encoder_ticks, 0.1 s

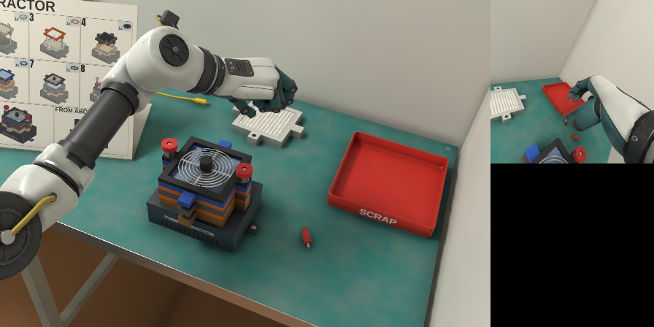R joints 13 30 89 -16 -60 65, 537 -520 214, 38 -20 -91, 52 -76 38, 36, tips 15 21 124, 24 72 125, 6 72 125, -10 40 66, -22 39 59. Torso joints 451. Base. Camera -125 -735 733, 68 25 -69, 39 -92 6
2199,2385,3056,1871,1370,2786,36,15,21,124,24,72,125,6,72,125,-10,40,66,-22,39,59,451,0,0,2048

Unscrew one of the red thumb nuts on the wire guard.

2245,2366,3032,1857,1244,2853,36,15,21,124,24,72,125,6,72,125,-10,40,66,-22,39,59,451,0,0,2048
